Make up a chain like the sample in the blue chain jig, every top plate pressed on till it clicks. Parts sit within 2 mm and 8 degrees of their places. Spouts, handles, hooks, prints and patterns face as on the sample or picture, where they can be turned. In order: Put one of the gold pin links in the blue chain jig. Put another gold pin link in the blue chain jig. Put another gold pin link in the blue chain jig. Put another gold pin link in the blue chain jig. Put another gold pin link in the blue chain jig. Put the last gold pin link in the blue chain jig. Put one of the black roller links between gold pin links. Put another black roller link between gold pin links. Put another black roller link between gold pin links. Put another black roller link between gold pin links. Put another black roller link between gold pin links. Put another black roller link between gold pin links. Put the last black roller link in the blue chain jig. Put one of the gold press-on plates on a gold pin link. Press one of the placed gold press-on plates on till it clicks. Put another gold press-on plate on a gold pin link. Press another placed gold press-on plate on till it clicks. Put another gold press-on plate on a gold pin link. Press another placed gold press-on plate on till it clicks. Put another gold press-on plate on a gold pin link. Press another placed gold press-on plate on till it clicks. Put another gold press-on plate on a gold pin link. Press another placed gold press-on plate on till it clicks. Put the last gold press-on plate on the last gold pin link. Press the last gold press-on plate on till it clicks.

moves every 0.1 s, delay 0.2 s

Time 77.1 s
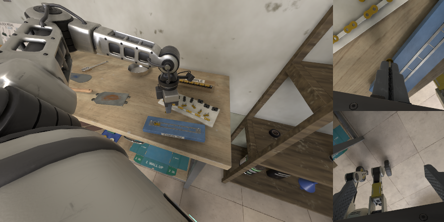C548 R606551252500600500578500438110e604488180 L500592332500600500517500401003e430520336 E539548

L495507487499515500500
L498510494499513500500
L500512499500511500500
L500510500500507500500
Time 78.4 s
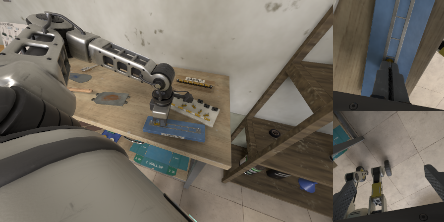C548 R606551252500600500578500438110e604488180 L496600323500600500480500402003e428524335 E539548

L500502500
hold
L500501500
hold
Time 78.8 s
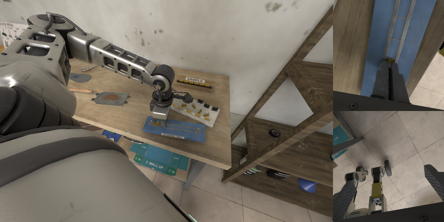C548 R606551252500600500578500438110e604488180 L496601323500600500480500402003e429524336 E539548

hold
L500501500500500500513
hold
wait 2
L500495500
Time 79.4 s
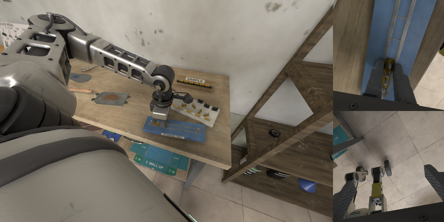C548 R606551252500600500578500438110e604488180 L496601323500600500480500402016e429524336 E539548

L500487500
L502484502500498500504
L505489506500496500500e503492500
L511493514500494500500
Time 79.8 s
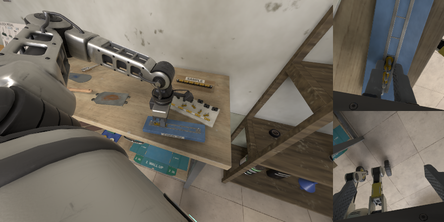C548 R606551252500600500578500438110e604488180 L496597323500600500481500402018e428523335 E539548

L518495523500493500500
L522497529500493500500
L525499532500493500500
L527501534500492500500
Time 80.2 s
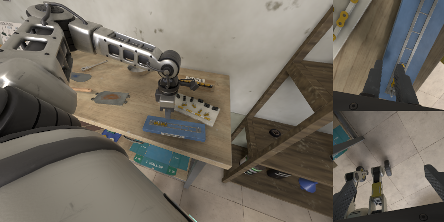C548 R606550252500600500578500438110e604488180 L502593331500600500490500401020e432520336 E539548

L527503534500492500500
L526506533501493500500e529501506
L524509531501493500500e529502505
L519509525501493499500e523503503
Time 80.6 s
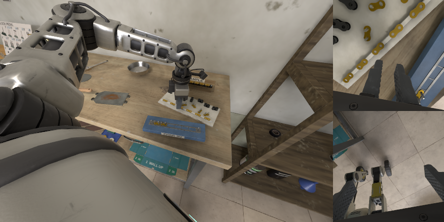C548 R606550252500600500578500438110e604488180 L514594345499600499502499400020e443520340 E539548

L512507517500493499500
L506504509500495500500
L503501503
hold
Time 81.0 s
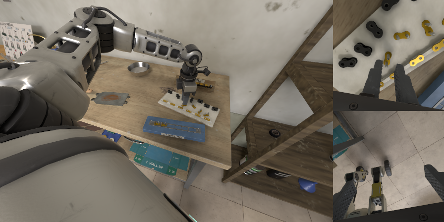C548 R606551252500600500578500438110e604488180 L521598355500600500512500401020e453522341 E539548

hold
hold
L499507500500499500500
L499513500500498500500
L500513500
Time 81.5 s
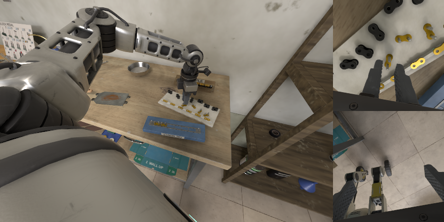C548 R606551252500600500578500438110e604488180 L522598355500600500513500401020e454522341 E539548

L500509500
hold
hold
L500500500500500500480
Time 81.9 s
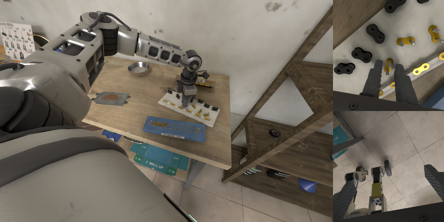C548 R606551252500600500578500438110e604488180 L521603355500600500515500401020e455524341 E539548

hold
hold
hold
hold
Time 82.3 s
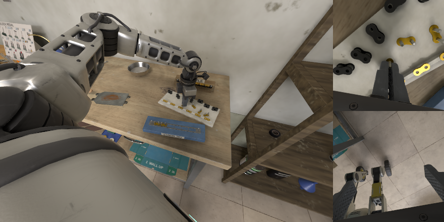C548 R606551252500600500578500438110e604488180 L521603355500600500515500401003e455524341 E539548

hold
L500491500
L500482499
L497479494500503499500
L493481487500507500500
L487484476500509500500
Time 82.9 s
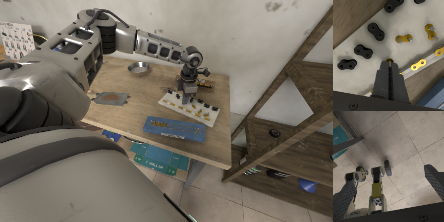C548 R606551252500600500578500438110e604488180 L521599355500600500514500401003e454523341 E539548

L481489465500509500500
L477495458500509500500
L476500455500509500500e478496495
L477503456499510501500
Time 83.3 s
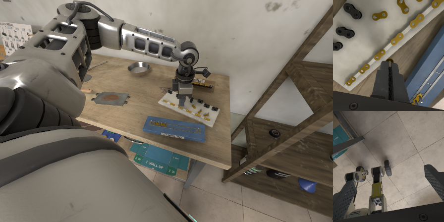C548 R606551252500600500578500438110e604488180 L516593345500600500502500400003e446520340 E539548

L479505460499510501500
L485506472499509500500
L491507483499507500500
L496510492500504500500
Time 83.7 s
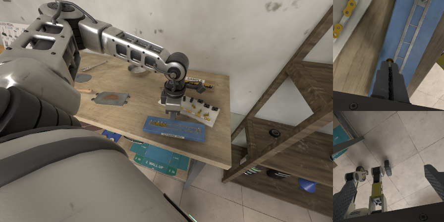C548 R606551252500600500578500438110e604488180 L505594324500600500486500401003e438519338 E539548

L499512497
L500510500
L500506501
L500503500
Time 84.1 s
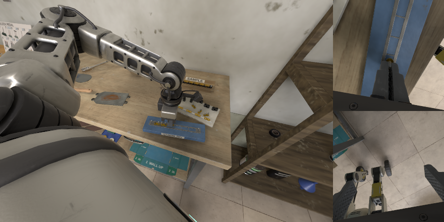C548 R606551252500600500578500438110e604488180 L503598321500600500481500402003e437521338 E539548

hold
hold
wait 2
L501501501
L501502501
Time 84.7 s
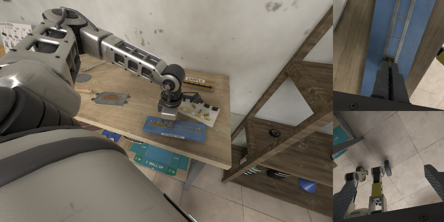C548 R606551252500600500578500438110e604488180 L503599321500600500481500402003e437522338 E539548

L500502500
hold
L500502500
hold
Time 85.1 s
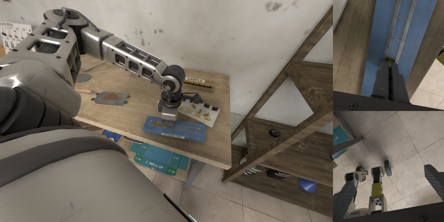C548 R606551252500600500578500438110e604488180 L504600321500600500481500402003e437522338 E539548

hold
L500501500500500500513
hold
hold
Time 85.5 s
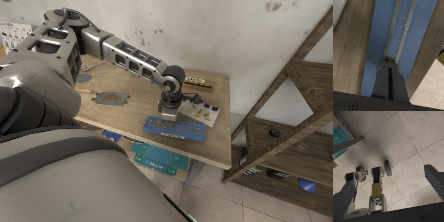C548 R606551252500600500578500438110e604488180 L504600321500600500481500402003e437522338 E539548

hold
L500498500500501500500
L500491500500505500500
L501484501500510500504
L504486504500513500500
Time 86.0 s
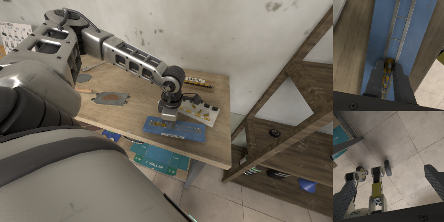C548 R606551252500600500578500438110e604488180 L504600321500600500480500402016e437522338 E539548

L508491509500514500500e505493501
L516495518500516500500e515493502
L524497526500518500500
L529498530500519500500
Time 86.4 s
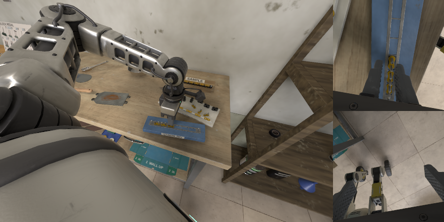C548 R606551252500600500578500438110e604488180 L505595323500600500463500407020e438520338 E539548

L531499532500519500500
L531502534500518500500
L531505533500518500500
L529507531500519500500
